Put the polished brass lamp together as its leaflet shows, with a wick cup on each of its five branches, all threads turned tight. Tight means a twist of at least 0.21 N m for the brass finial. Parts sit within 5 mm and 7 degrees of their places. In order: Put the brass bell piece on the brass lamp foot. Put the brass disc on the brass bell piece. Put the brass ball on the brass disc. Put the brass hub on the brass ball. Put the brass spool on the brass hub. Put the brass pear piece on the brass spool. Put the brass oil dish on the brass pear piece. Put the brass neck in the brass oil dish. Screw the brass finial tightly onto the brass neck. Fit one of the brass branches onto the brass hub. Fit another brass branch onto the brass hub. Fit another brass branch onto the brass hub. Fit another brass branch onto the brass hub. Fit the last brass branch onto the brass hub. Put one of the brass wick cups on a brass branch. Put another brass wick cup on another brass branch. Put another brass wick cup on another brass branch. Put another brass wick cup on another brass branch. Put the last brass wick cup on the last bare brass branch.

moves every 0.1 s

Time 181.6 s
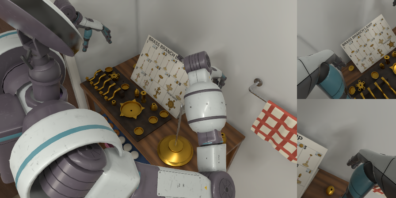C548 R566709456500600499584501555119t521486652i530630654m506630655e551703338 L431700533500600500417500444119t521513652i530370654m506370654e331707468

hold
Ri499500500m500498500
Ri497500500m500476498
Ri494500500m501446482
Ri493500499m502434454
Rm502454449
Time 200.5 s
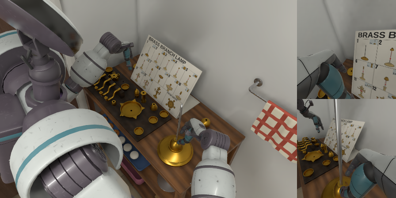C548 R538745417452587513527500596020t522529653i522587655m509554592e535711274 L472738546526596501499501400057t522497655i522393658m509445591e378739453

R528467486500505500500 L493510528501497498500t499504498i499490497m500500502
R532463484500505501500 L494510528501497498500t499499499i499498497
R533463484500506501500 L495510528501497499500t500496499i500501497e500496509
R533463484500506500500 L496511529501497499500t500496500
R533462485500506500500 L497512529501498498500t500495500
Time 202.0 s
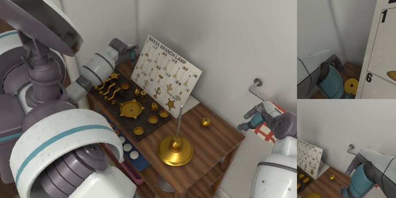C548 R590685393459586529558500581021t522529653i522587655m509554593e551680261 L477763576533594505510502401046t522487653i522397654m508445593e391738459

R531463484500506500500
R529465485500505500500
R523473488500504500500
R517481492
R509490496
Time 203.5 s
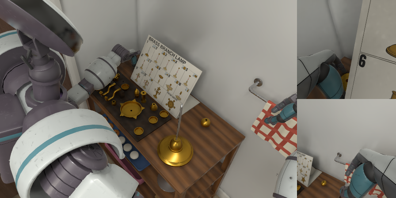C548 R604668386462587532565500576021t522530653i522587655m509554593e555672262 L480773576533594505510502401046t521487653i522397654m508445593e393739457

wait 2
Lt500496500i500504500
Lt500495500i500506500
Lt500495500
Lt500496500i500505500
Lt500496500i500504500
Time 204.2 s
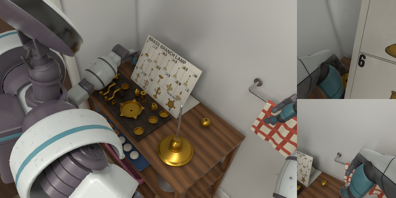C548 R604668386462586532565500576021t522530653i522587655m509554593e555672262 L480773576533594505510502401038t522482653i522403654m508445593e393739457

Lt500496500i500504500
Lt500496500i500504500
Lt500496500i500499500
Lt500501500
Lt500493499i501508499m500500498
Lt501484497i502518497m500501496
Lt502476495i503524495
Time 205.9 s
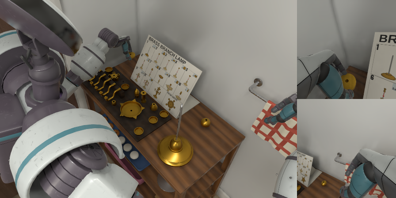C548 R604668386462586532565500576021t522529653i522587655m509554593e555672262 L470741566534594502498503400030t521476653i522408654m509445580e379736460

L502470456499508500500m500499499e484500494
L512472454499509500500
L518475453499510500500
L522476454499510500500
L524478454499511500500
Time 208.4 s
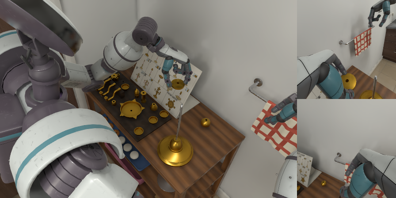C548 R604668386462587532565500576021t522529653i522587655m509554593e555672262 L531684443507595468402501482030t522476653i522408654m508444579e427717485

L511484447499518499500e537490497
L508489450499516500500e528486503
L504494458499513500500e518486504
L500503471498510500500e508497499
L499511484498506500500
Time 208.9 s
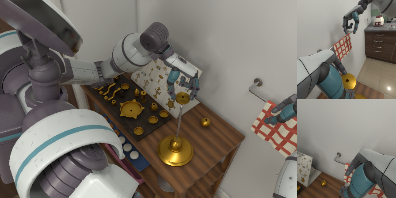C548 R604668386462586532565501576021t522530653i522587655m509554593e555672262 L533682422499594467400501506030t522476653i522408654m508444579e440711486

L500511494
L501505499499501499500
hold
hold
hold
L500500500
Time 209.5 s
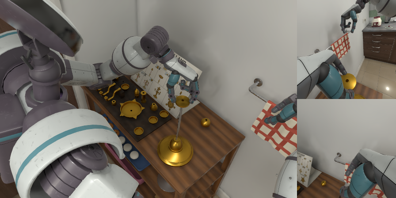C548 R604668386462587533565500576021t522529653i522587655m509554593e555672262 L533684421499594466400502507030t522476653i522408654m508444579e438713485

L500503500
L499505500499500499500
L499505500
L500505500
L500505500t501477495
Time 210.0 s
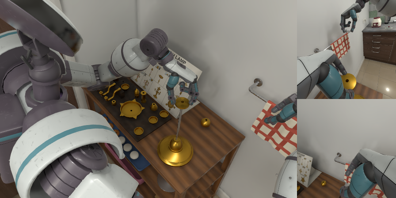C548 R604668386462587533565500576021t522529653i522587655m509554593e555672262 L533687421500594465400503507030t522476653i522408654m508444579e436715484

L500506500
L500506500
hold
L500501500
hold
hold
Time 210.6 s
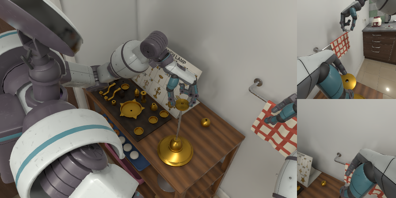C548 R604668386462587533565500576021t522530653i522587655m509554593e555672262 L533689421500594465400503507030t521476653i522408654m508444579e434716484

L500502500
L499511501
L499523501
L500537500
L500545500
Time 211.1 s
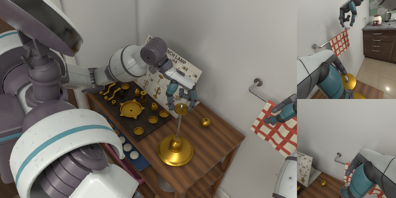C548 R604668386462587533565500576021t522530653i522587655m509554593e555672262 L533699421499594465400502507030t521476653i522408654m508444579e427720482

L500550500
L500551500
L500551500
L500551500e471515485
L500550500
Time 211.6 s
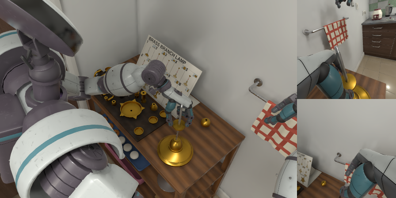C548 R604668386462587533565500576021t522529653i522587655m509554593e555672262 L533726421499594465400502507030t521476653i522408654m508444579e411728476

L500549500t503477495
L500542501
L500533501
L500522500
L499515500
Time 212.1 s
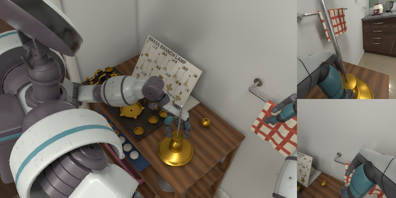C548 R604668386462587533565500576021t522529653i522587655m509554593e555672262 L533746421499594465400502507030t522476653i522408654m508444579e403732471

L500508500
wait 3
Lt501488498i501512498
Lt501500500i500501500
Lt500501500i500499500
hold
Lt500501500i500499500
hold
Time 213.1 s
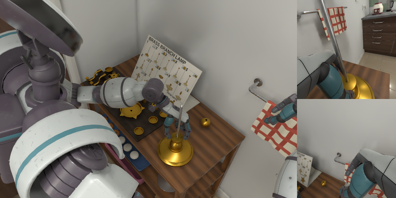C548 R604668386462587532565500576021t522529653i522587655m509554593e555672262 L533748421500594465400502507034t522479653i521406654m508444579e402732470

Lt500505500i500496500m500500501
Lt500506500i500492500m500501506
Li500494500m500502509
Lt500502500i500498500m500502509
Lm500500507
hold
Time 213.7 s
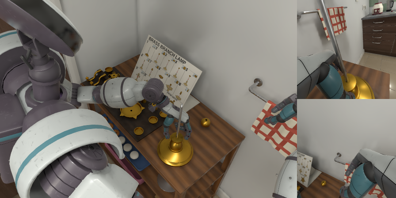C548 R604668386462587533565500576021t522529653i522587655m509554593e555672262 L533748421500594465400502507042t522485653i521399654m508446590e402732470

L500496502m500499503
L500487504
L501479507500498500500m500500501
L502475511500495500500
L503474517500491500500
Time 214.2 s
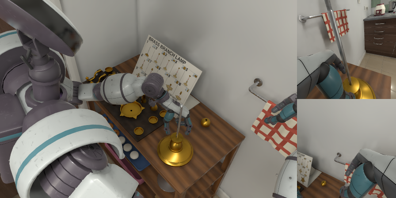C548 R604668386462587533565500576021t522529653i522587655m509554593e555672262 L533741424501594465400502504042t522485653i521399654m508445593e403731473

L506474523500486500500
L507475525500483500500
L508475525500482501500
L508477525500481501500
L508478524501481500500
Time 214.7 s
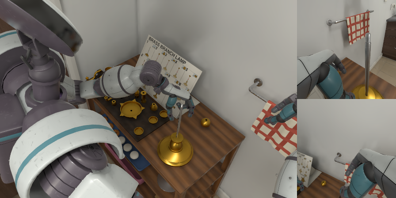C548 R604668386462587533565500576021t522530653i522587655m509554593e555672262 L537727437511594467404502474042t522485653i521399654m508445593e407730473

L507479524501481500500
L507479523500481501500
L508480523500481501500
L508480522501482501500
L508480523501482500500
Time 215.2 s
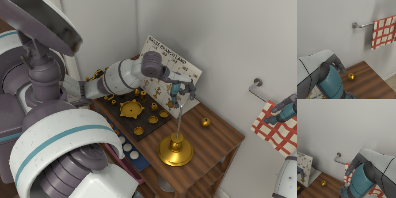C548 R604668386462587532565500576021t522529653i522587655m509554593e555672262 L541716450521594472418501443042t522485653i521399654m508445593e415731471

L508479523501481500500
L508479523500481501500
L508478524500481501500
L509478525501481501500
L509477526501481501500
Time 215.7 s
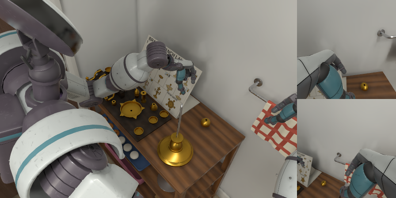C548 R604668386462587532565500576021t522529653i522587655m509554593e555672262 L545705463529594480443500418042t522485653i521400654m508445593e428729470

L509479523500484501500
L507483519500488501500
L505489512501493500500
L502495506
L500499501501499500500
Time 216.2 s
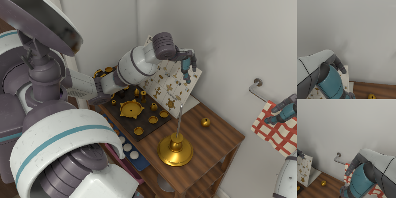C548 R605668386462587532565500576021t522530653i522587655m509554593e555672262 L548698472532594485459500409042t522485653i521400654m508445593e437725470

hold
hold
B497502502
B487508508
B474516516
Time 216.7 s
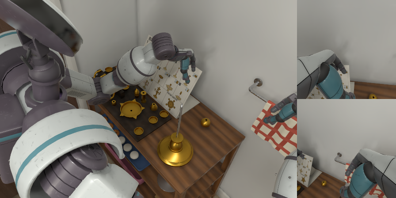C548 R603669388461586532565501576021t522530653i522587655m509554593e553672263 L546698473531594486460500408042t522485653i521400654m508445593e434725470

B462523523
B454528527
B452529528
B456527526
B466521521
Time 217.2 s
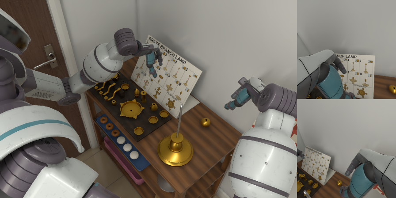C548 R570667403459587528557500582021t522530653i522587655m509554593e535672274 L506697483533594489469500405042t522485653i521400654m508445593e397725469

B478513513
hold
hold
hold
hold
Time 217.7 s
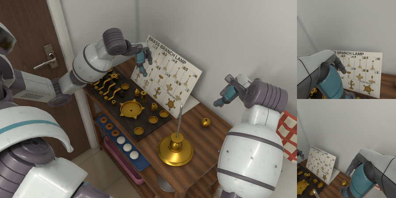C548 R565668406458587527555500583021t522530653i522587655m509554593e531672276 L499698484533594490471500404042t522485653i521400654m508445593e388725468

hold
hold
hold
hold
hold
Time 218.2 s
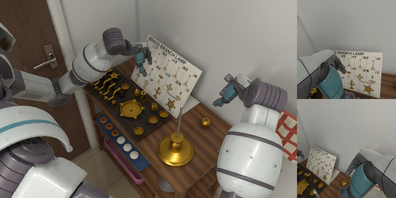C548 R564668406458587527555500583021t522530653i522587655m509554593e531672276 L498697484533594490471500404042t522485653i521400654m508445593e388725468

hold
R500501501t500499500i500501500
R501508506500501500500
R503518511500502500500t500498500i500502500
R506532518500504500500t500498500
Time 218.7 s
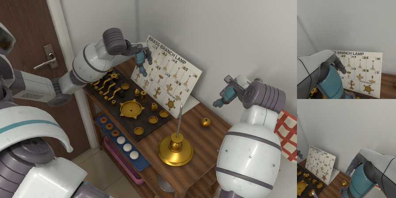C548 R565672408458586528556500583022t522528653i523588655m509555593e531674278 L498697484533594490471500404042t522485653i521400654m508445593e388725468

R509542523500505500500
R509547526501506500500t500498500i499502500
R508548527501507500500
R507548527501507500500t500497500i499503500
R507549527500507500500t500499500i500501500
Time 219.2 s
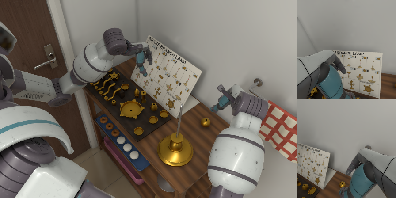C548 R569695422460586533565501576026t521526653i522590655m509555593e528686286 L498697484533594490471500404042t522485653i521400654m508445593e388725468

R508548527500508499500t500496500i500504500
R508549527501508499500t500499500i500501500
R508550526501508499500t500496500i499504500
R507550525501509499500t500499500i499501500
R507550523501509500500t500496500i500504499
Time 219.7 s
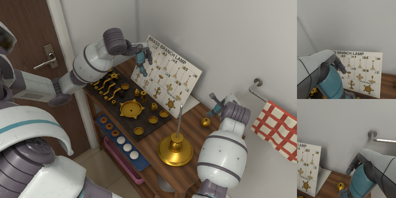C548 R574721436465586538574500567032t521522653i521594655m509555593e524698296 L498697484533594490471500404042t522485653i521400654m508445593e388725468

R507552522501508500500t500499500i500500499
R508552522501508499500t500496500i500504500
R507552521501508499500t500498500i500502500e487520521
R507551520500508499500t500495500i500504500e488519522
R507548519500507499500e487518523
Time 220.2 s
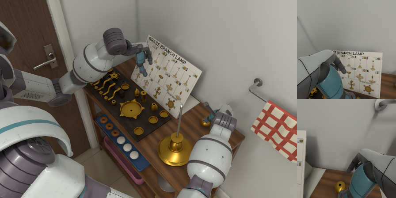C548 R578748447470585544583500556038t521518653i521598654m509555593e517709308 L498697484533594490471500404042t522485653i521400654m508445593e388725468

R504540516500506499500e488516520
R503526511501504499500
R501514505
R500505501500501499500
hold
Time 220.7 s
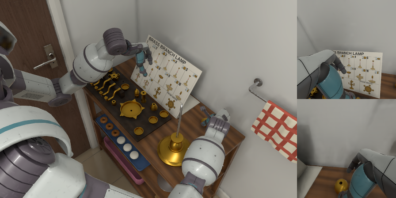C548 R579761453473585546586499552041t521516653i521600654m509555593e514714315 L498697484533594490471500404042t522485653i521400654m508445593e388725468

hold
R499509503
R497516506
R496521508
R496520508t501502500
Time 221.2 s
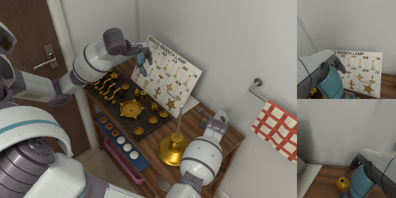C548 R578766455473585546586499552041t521516653i521600654m509555593e512716317 L498698484533594490471500404042t522485653i521400654m508445593e388725468

R497518506i500499500
R497513504t500501500
R499507502
hold
hold
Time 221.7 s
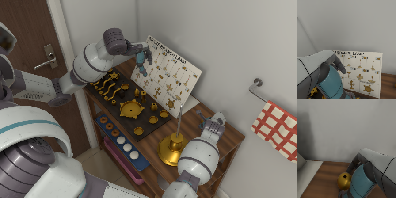C548 R577772457474585546586499551039t521517653i521599654m509555593e510717320 L498697484533594490471500404042t522485653i521400654m508445593e388725468

R500500500t500501500i500498500
Rt500505500i500495500
hold
Rt500504500i500496500
Rt500504500i500496500
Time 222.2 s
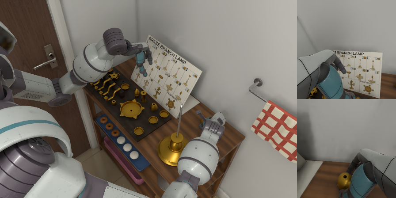C548 R577772457474585546586499551033t521521653i522594654m509555593e510717320 L498697484533594490471500404042t522485653i521400654m508445593e388725468

Rt500499500i500496500
Rt500498500i500496500
Rt500499500i500501500
Rt501509499i501493499m500500498
Rt501519497i502484497m500499496
Rt502525495i503478495
